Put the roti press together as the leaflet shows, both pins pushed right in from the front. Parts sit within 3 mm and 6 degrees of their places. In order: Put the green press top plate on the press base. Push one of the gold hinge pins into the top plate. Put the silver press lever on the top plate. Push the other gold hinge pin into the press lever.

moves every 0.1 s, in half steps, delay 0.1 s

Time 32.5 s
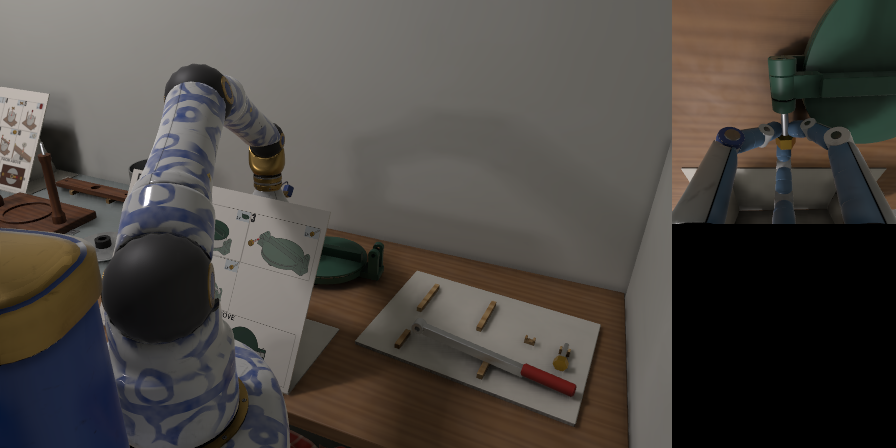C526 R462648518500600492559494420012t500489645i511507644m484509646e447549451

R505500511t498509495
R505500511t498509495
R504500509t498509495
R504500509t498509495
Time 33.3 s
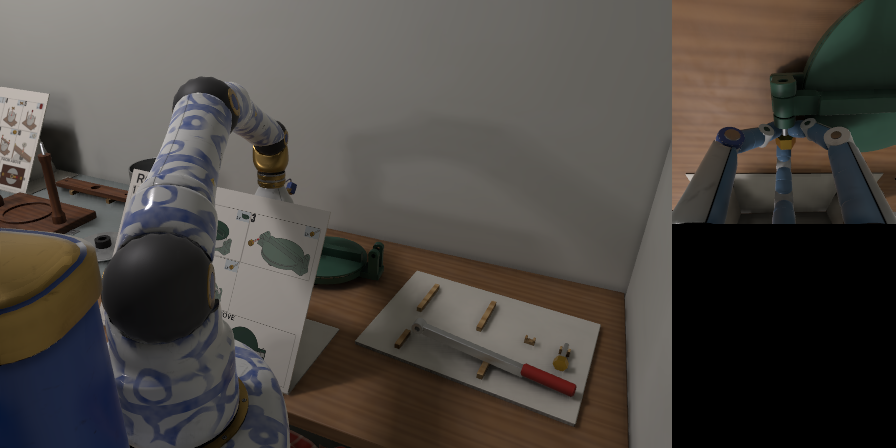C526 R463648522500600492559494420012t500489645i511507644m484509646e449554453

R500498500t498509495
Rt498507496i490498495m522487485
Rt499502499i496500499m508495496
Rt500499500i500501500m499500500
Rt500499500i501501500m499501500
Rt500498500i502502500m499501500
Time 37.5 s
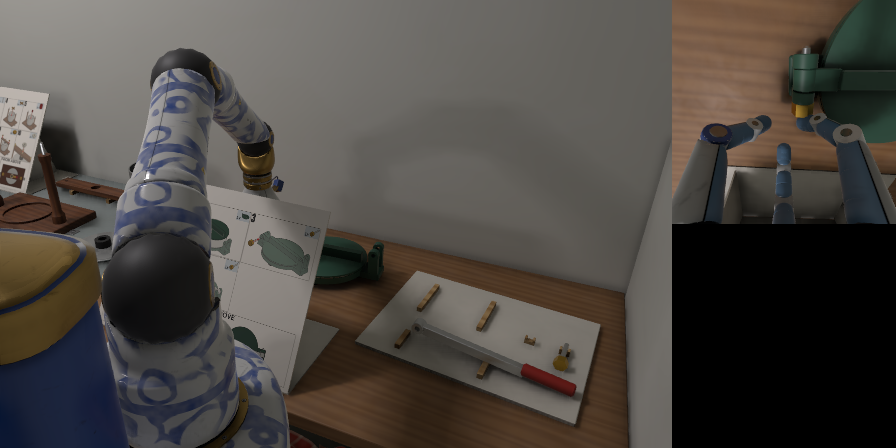C526 R457646518500600501561501421035t500475647i523512647m478513647e444542449

R513470494519508514500i499501499
R524460493531514520500i496503499
R536454492540518526500
R556458483543522527500i497502500
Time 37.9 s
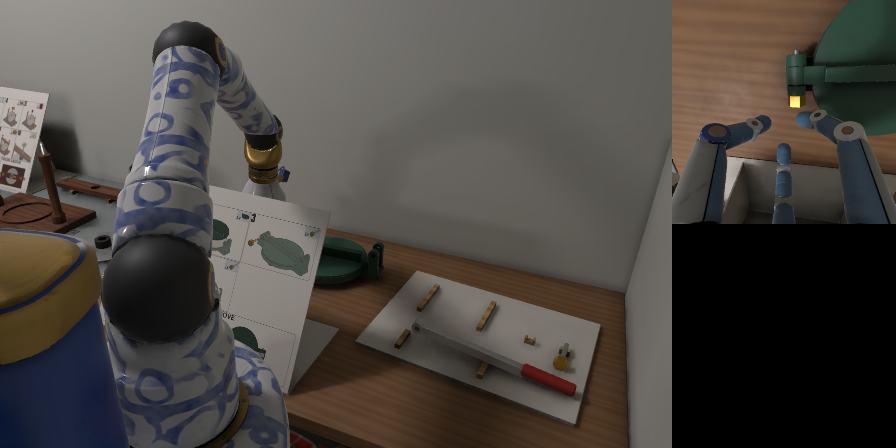C526 R460637517490598519554522419036t500475646i524511647m478513647e453527439

R577468474537524523500e617448437
R593480465533524516500
R607490461531526513500
R611496457528526512500
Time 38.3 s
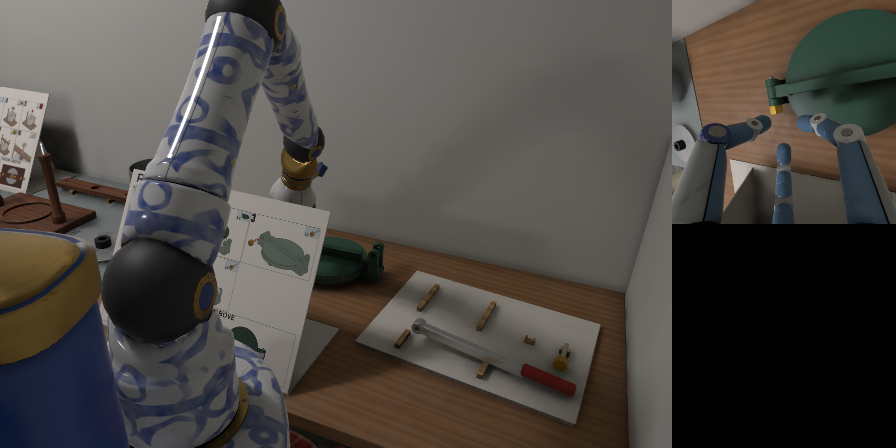C526 R478631512483586547535550421035t500475646i522513647m478513647e479519425

R614498453525526512500
R611494450522524511500
R607494448517524510500
R601496443511524509500
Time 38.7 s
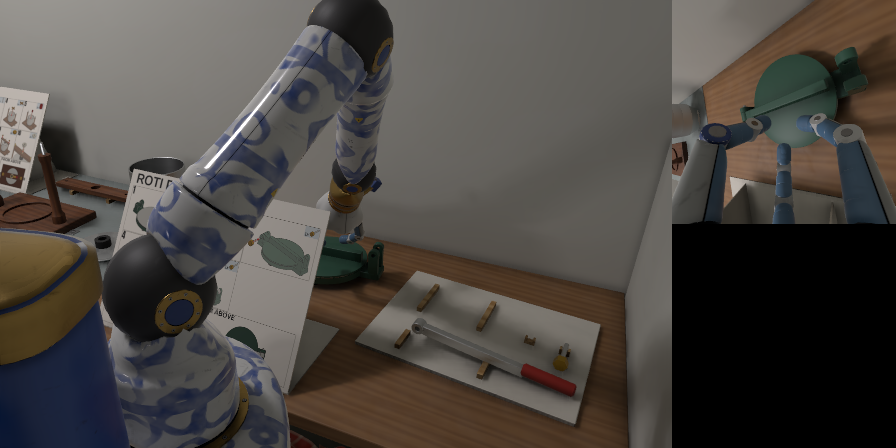C526 R502630502488576564515565425035t500475646i522513647m478513647e509525403

R595500437506524508500
R589502429498524508500
R585504422490524507500
R578506415483524507500e455454509
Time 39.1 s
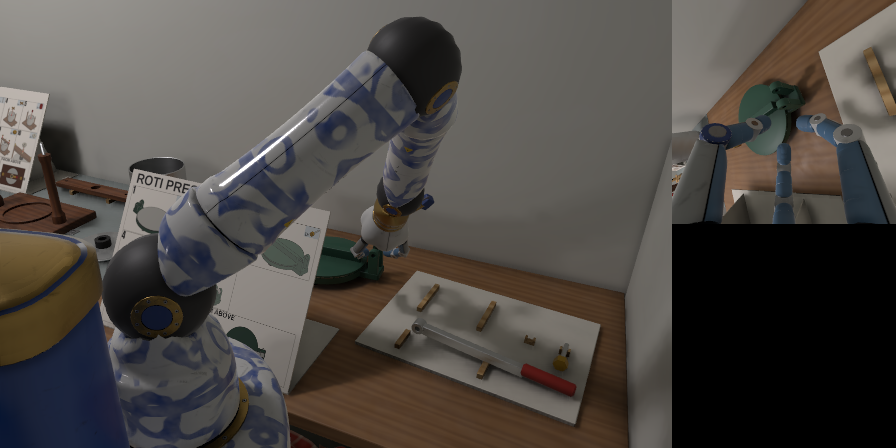C526 R523630487496575566497566425035t500475646i522513647m478513647e512523390

R573506411476522507500e444454529
R571506405470522506500
R568504405466522507500
R569504402464524508500
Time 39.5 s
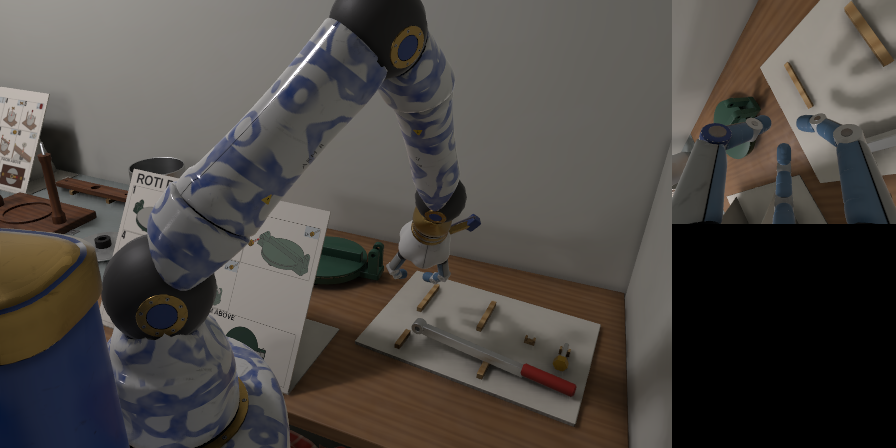C526 R539632467502585553481552417035t500475646i522513647m478513647e502515397

R568504402464524508500
R566510406462522509500
R565516414459522511500
R558524436457522515500
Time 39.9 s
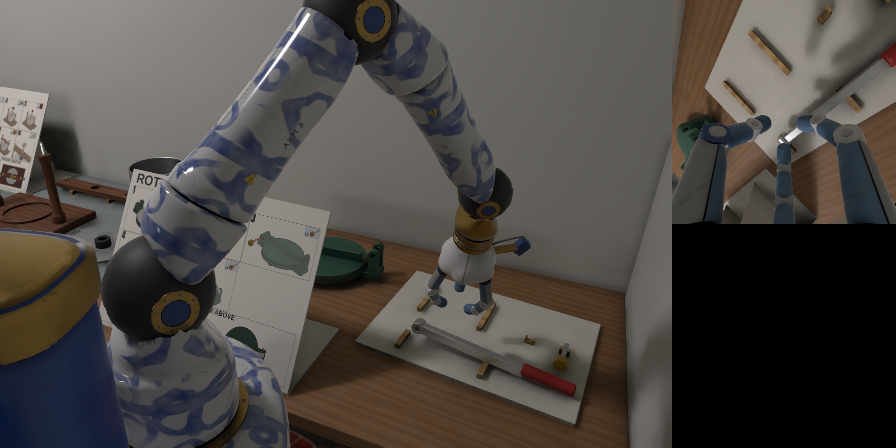C526 R554634445502595530463528411035t500475646i522513647m478513647e500518405

R550532453458522519500
R536528471464518515500
R523520484474512511500
R508510494486506505500
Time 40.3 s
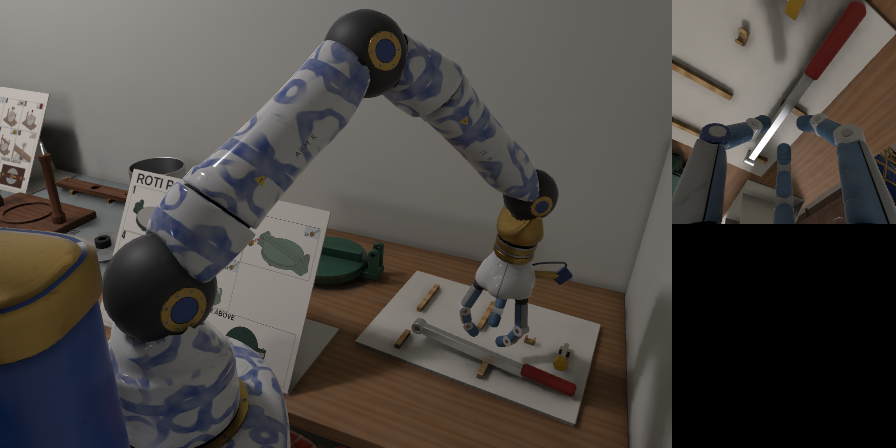C526 R563640435492600504449499414035t500475646i522513647m478513647e505531416

hold
R500500500
R500500500500500500500
hold
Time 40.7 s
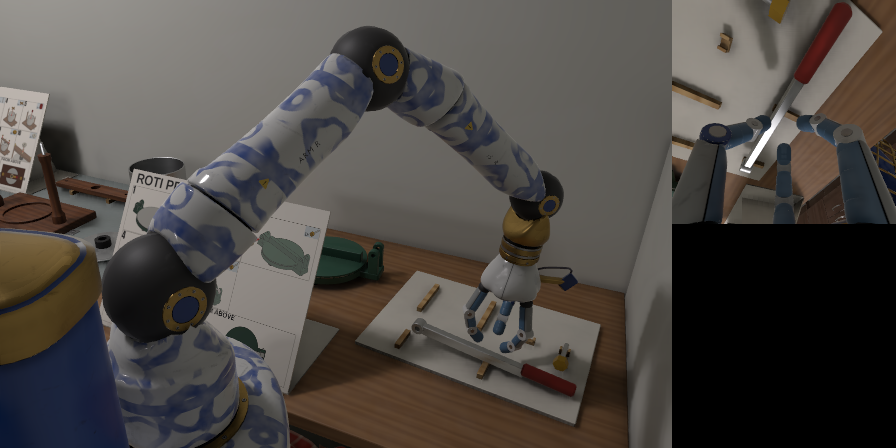C526 R564641435491600500448495415035t500475646i522513647m478513647e506532417

R501502502
R501512502
R501526502498500501500
R501536502
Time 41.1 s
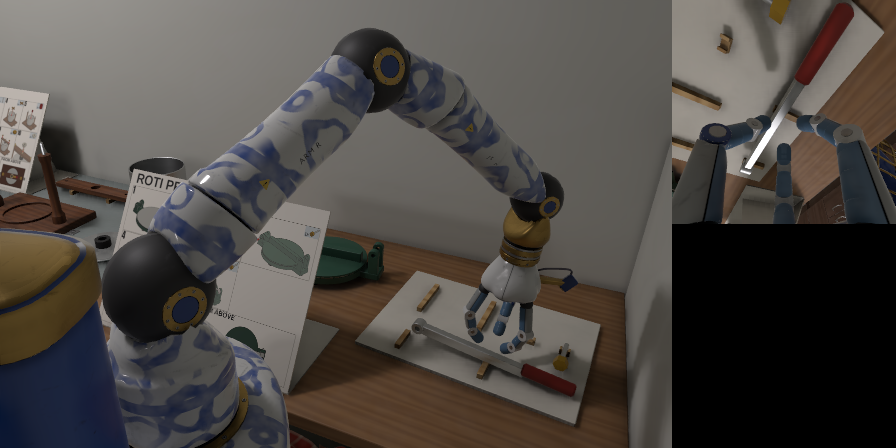C526 R564643435491600500448495415035t500475646i522513647m478513647e507534418

R501540502t500502500i498499500m503498500
R500534500t500504500i496497500m505497500
R500526500t500504500m505497500
R498516501t500504500i496497500m505497499
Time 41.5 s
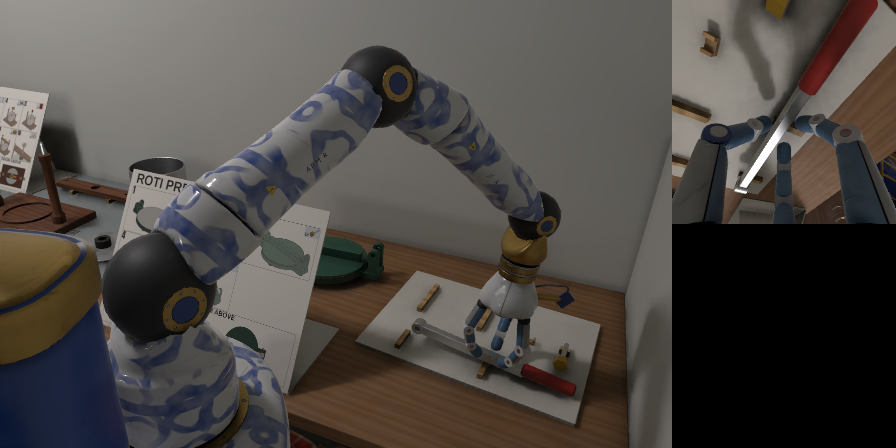C526 R564650435490599499448494415031t500477646i520512647m480512647e509538419

Rt500504500i496498500m505497499
Rt500504500i495498500m505497500
Rt500504500i495497500m502499500
Rt500499500i495497500m499500500
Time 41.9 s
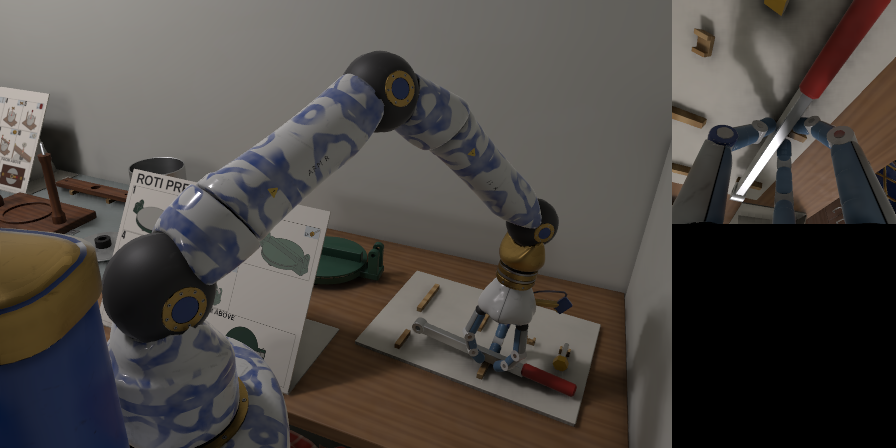C526 R564652435490600499448494415020t500481647i515509647m486509647e509539419

Ri495496500
Ri494496499
Ri494495499
Rt500506498i493495496m507496497
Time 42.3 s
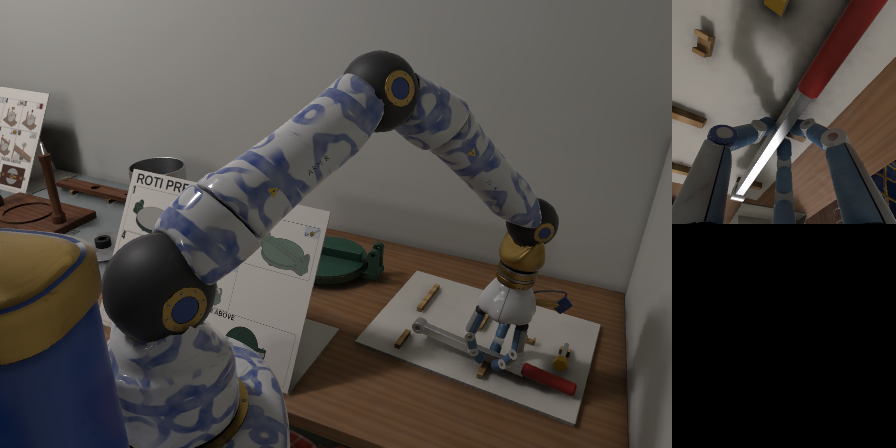C526 R564652435490600499448494415019t500480647i510507648m484509647e509539419

Rt500516493i483489488m518489490
R500496500t500525487i475483478m527484480
R500484500t500526484i476482478m523485481
R502468499t500527484i478482480m523485481
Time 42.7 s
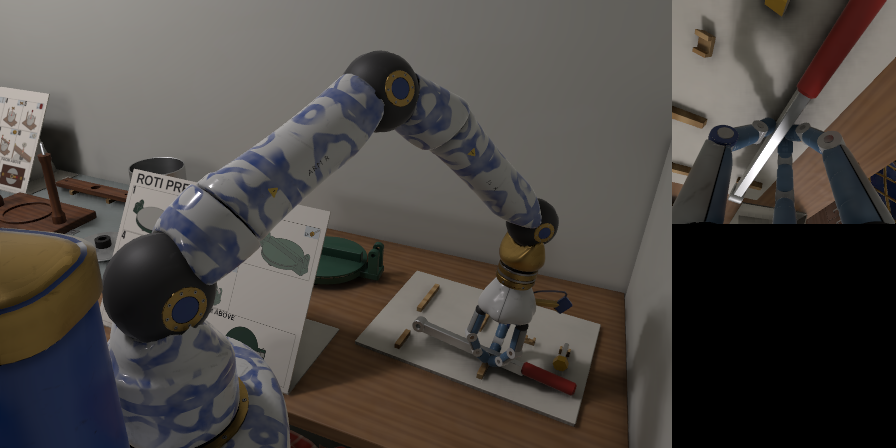C526 R564652435490600499448494415008t500481647i504506644m493506643e509539419

R500452500i479482481m522485482e490472485
R500438500i479481481
R502430499t500525485
R500434500
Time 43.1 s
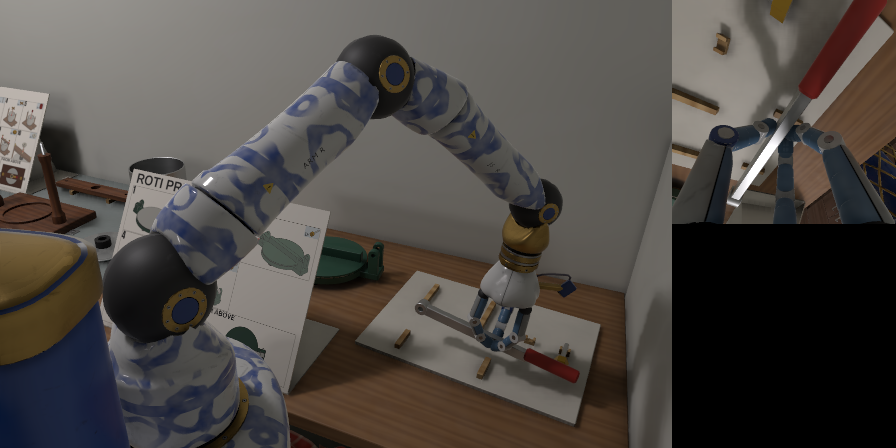C526 R564640435490600500448495415007t500482646i504506644m494506643e506531416

R498450501t500526485i480480481
R500466500
R502484499
hold
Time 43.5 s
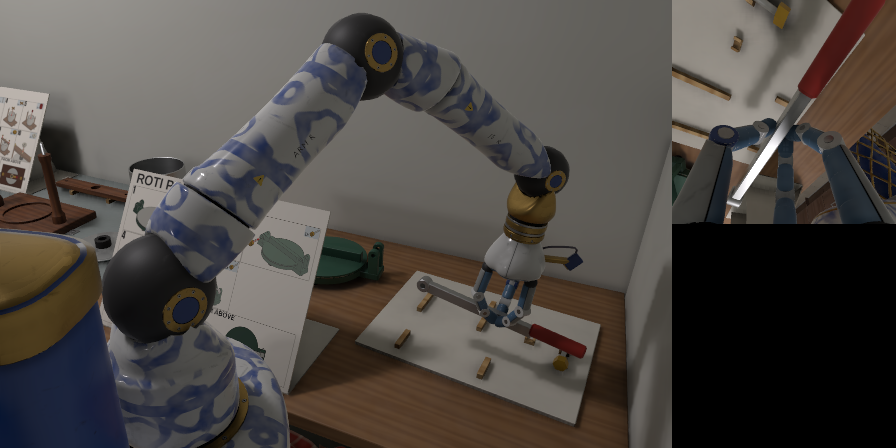C526 R564631435490600500448495415007t500482646i504506645m494506643e503528415

R500498500i481479481
hold
R498498501500498500500
R490498510502488499500
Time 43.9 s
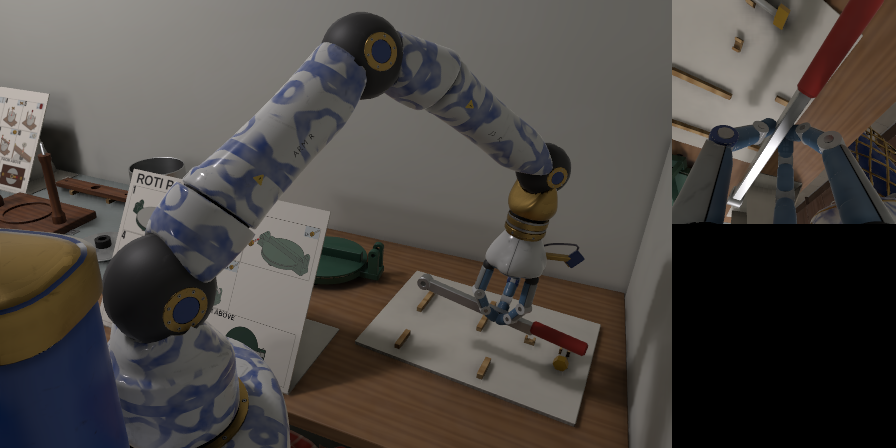C526 R564631435490600499448494415007t500482646i504506645m494506643e503528415

R481498522503476498500t499526485i482478482
R469496536503462498500
R460498547506448498500t500525486i475483477
R453498554506442498500
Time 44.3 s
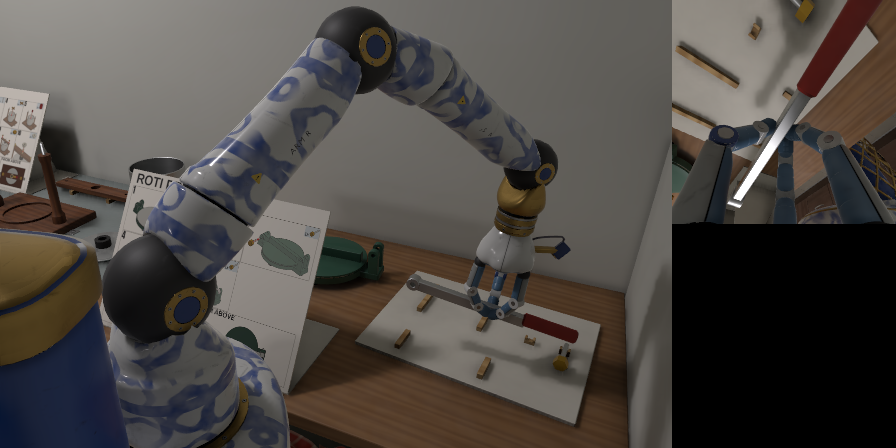C526 R560630440491600500463496407007t500482646i505506645m494506643e501526416

R453496554508440497500
R450496558508438497500
R452496557508440497500
R452498557508438497500
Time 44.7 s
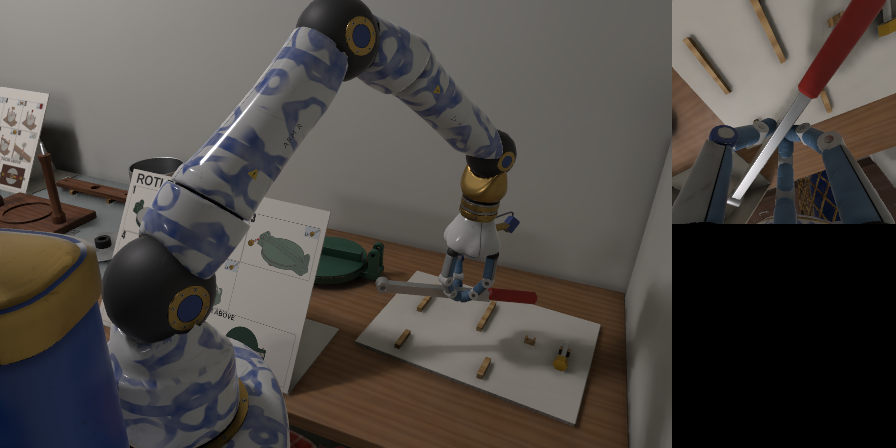C526 R548630454494600501514502401007t500482646i504506645m494506643e495522418

R453498554508440497500
R451496556507440495500
R451496556505440497500
R452496557506438498500
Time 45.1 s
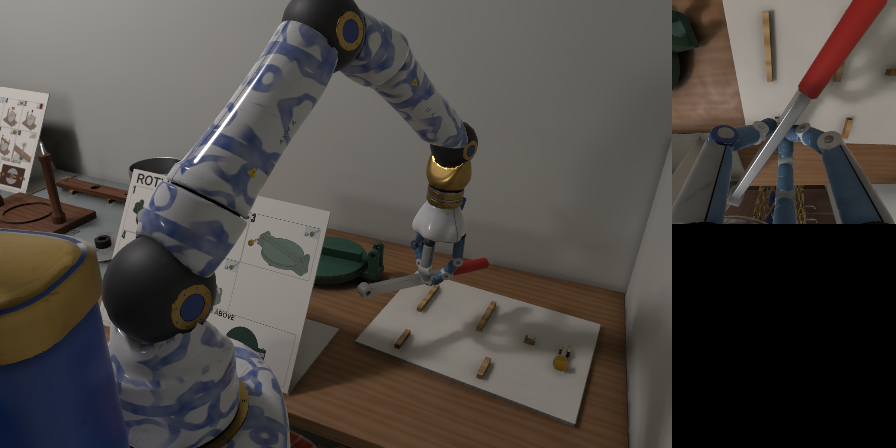C526 R538630466496600503557505418007t500482646i504506645m494506643e491521420

R454496556508440497500
R454496556507440495500e493500507
R451498556505440497500e495504511
R449498557505438497500e492506513
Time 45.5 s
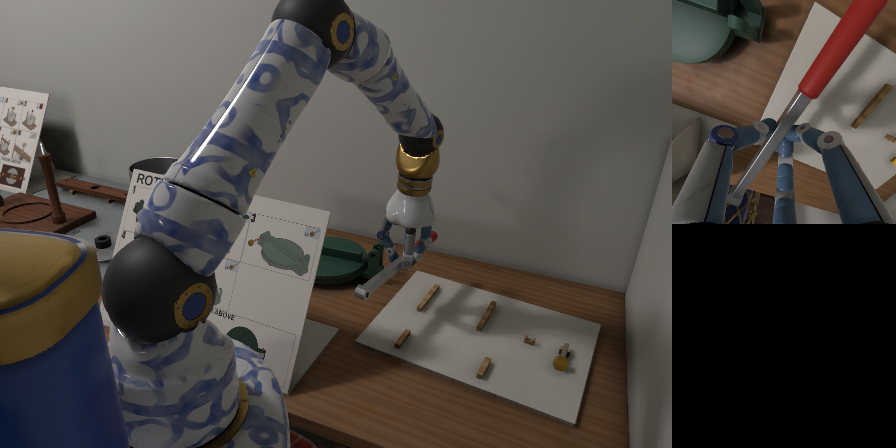C526 R527629479497600506588505453007t500482646i504506645m494506643e489521422

R452496557505440494500e490506514
R452496557505440494500
R451498556505440494500
R452498557505440494500
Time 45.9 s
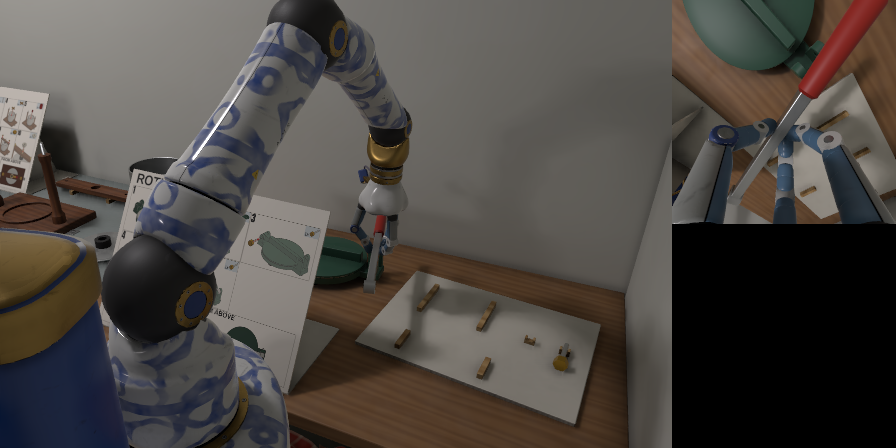C526 R518629490498600507600502491007t500482646i504506645m494506643e487523425

R452496557504438492500
R452496557504438492500
R451498556504440492500
R451498556504440492500
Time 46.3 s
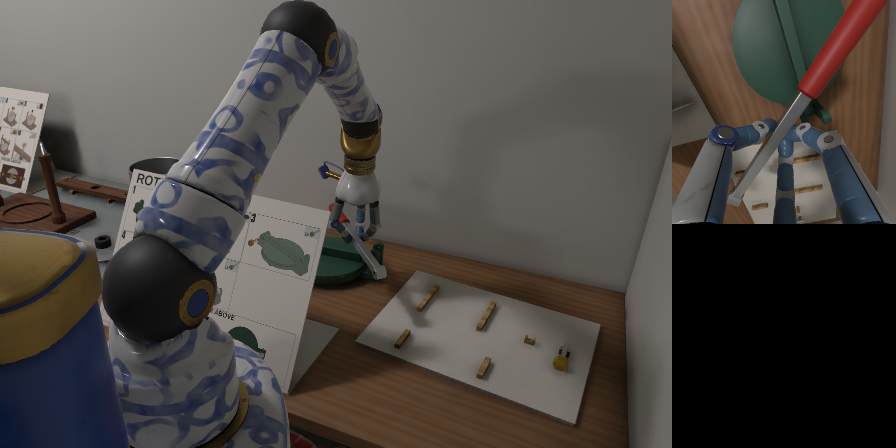C526 R507629502500600510593496537007t500482646i504506645m494506643e485526430

R453498554504440492500
R454496556503440493500
R453498554503440493500
R456504552505444494500
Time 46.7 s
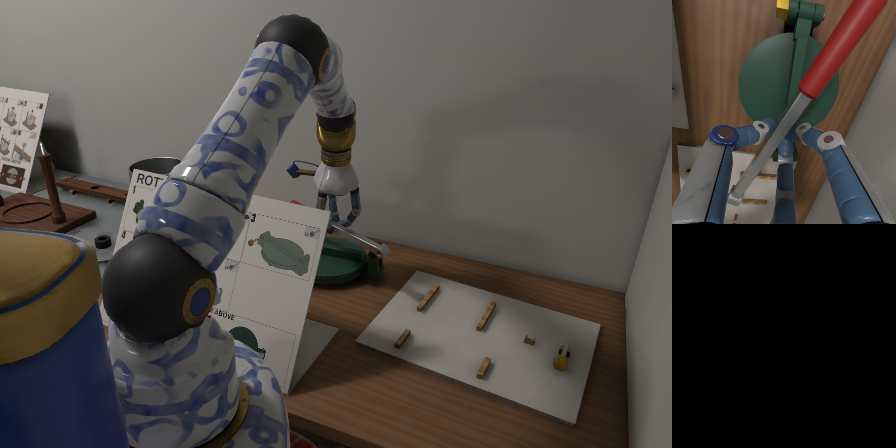C526 R496629516501599512561490578007t500482646i504506645m494506643e481533437

R463508542504454495500
R477518526503472498500
R491524511502488499500
R498516501
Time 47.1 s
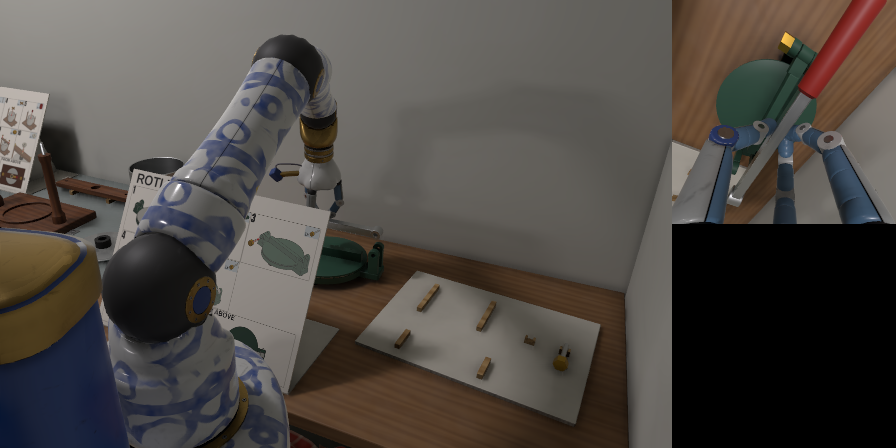C526 R489632524501599514536486592007t500482646i504506645m494506643e480538441

hold
hold
hold
R504502499
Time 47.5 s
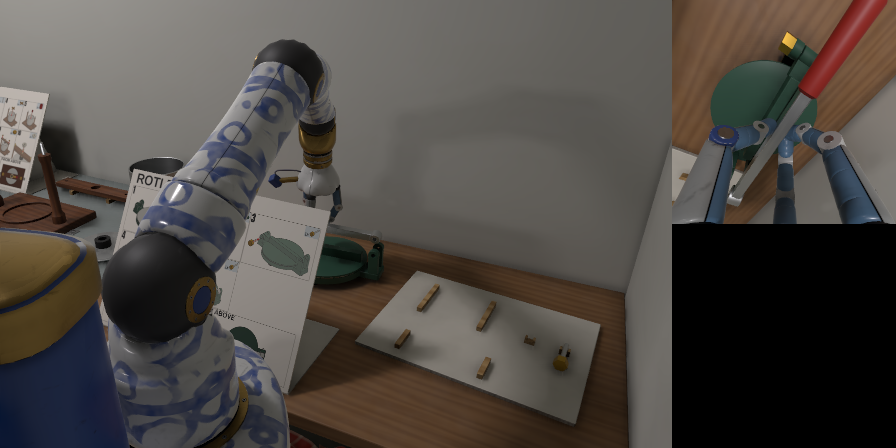C526 R489634524501599514535486592007t500482646i504506645m494506643e480539441

R504508499
R502510496
R500508493499500498500
R499506491
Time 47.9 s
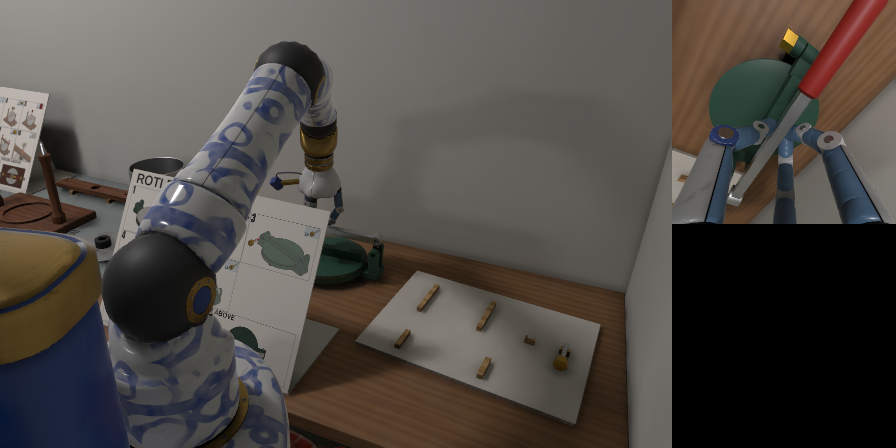C526 R489635524501599514536486592007t500482646i504506645m494506643e481539441

R497508492
R499508498492500503500
R502510506485500506500
R503514508481500508500
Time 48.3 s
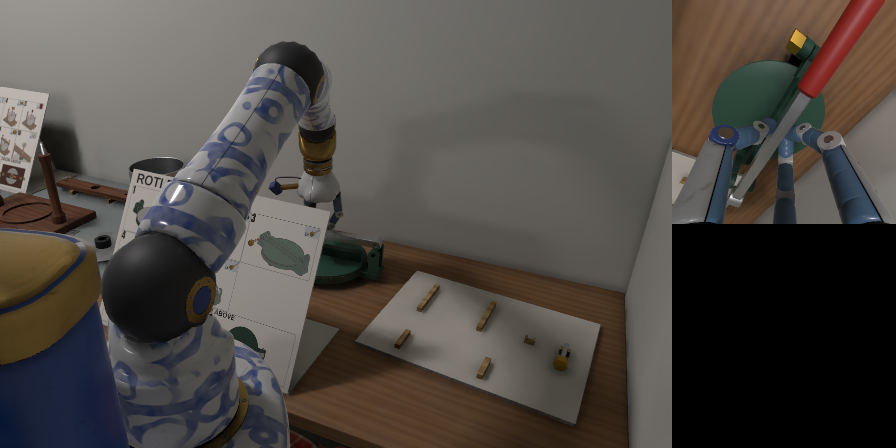C526 R489637523500599510536490593007t500482646i504506645m494506643e481543443

R503516508481500508500
R502518503489500505500
R501518502
R500508500
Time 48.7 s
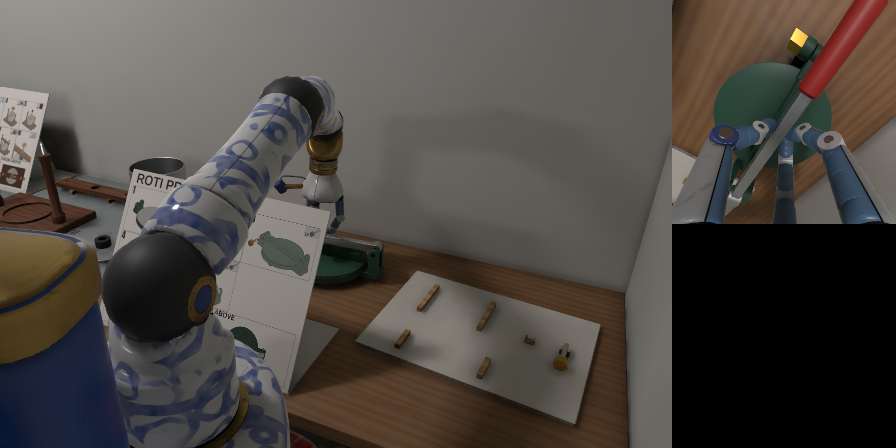C526 R489641524495600500536502593007t500482646i504506644m494506643e481553447

hold
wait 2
R500500500t500513494i487490490m512492492
Rt500500499i499500500m501500500
Rt500499500i501500500m499500500
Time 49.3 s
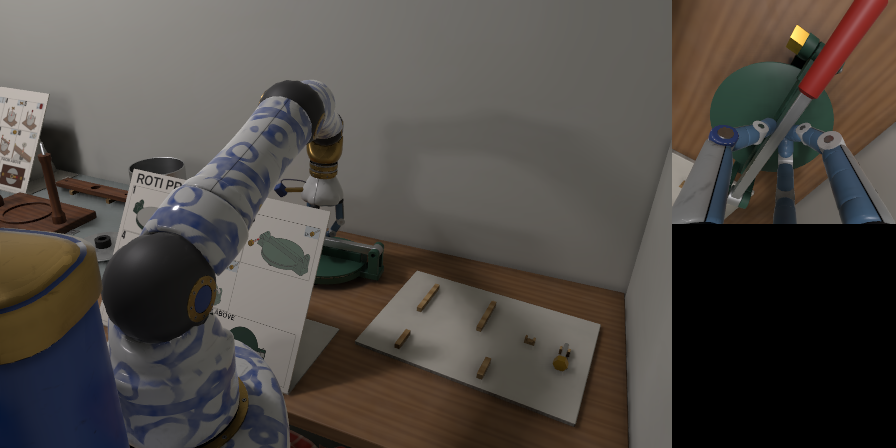C526 R489642524496600500536502593008t500482646i504506645m493506643e481553448

Rt500499500i501501500m499501500
Rt500499499i501500499m499501499
Rt500498499i502501499m498501499
Rt500494500i511504500m493503501
Ri515505501m491503502
